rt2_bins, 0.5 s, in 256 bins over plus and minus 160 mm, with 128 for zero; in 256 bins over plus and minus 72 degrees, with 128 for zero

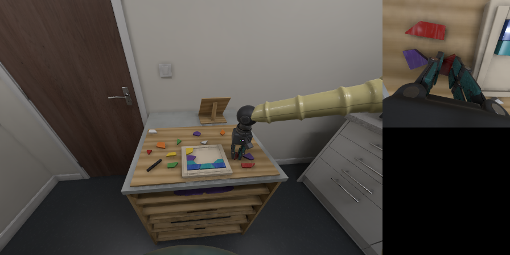R 606 -231 30, 0 0 -100, 17 99 0, 22. Base. Camera 138 0 530, 82 1 -58, 1 -100 0

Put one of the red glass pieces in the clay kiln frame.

0 127 128 136 128 128 127 226 128 128 128
